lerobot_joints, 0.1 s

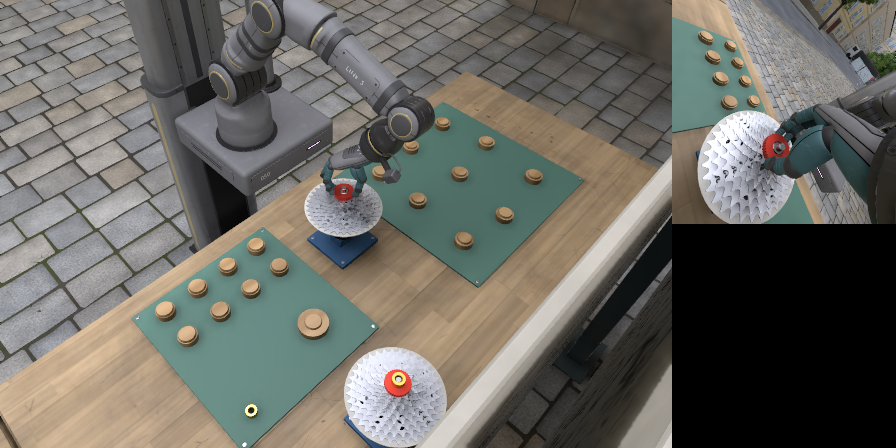R joints -3 29 1 83 -16 102 156, 429 -38 157, -1 0 -100, -87 -49 1, 32, tips 13 17 104, 20 61 105, 6 62 106. Torso joints 503. Base. Camera 915 -550 892, -45 46 -77, 70 71 1
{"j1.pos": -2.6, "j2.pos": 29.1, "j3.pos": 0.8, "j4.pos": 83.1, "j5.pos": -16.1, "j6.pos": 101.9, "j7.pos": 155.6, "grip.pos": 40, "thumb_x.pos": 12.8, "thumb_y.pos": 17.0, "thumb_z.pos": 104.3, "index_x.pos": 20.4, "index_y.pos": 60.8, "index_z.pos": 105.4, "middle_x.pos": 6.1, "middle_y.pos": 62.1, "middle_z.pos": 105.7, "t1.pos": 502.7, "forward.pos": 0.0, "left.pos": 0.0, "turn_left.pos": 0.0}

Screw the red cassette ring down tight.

{"j1.pos": -2.6, "j2.pos": 29.4, "j3.pos": 0.7, "j4.pos": 82.8, "j5.pos": -15.5, "j6.pos": 102.1, "j7.pos": 156.5, "grip.pos": 21, "thumb_x.pos": 14.5, "thumb_y.pos": 49.0, "thumb_z.pos": 92.4, "index_x.pos": 17.4, "index_y.pos": 41.7, "index_z.pos": 100.4, "middle_x.pos": 4.9, "middle_y.pos": 42.4, "middle_z.pos": 98.4, "t1.pos": 502.7, "forward.pos": 0.2, "left.pos": 0.2, "turn_left.pos": 0.0}
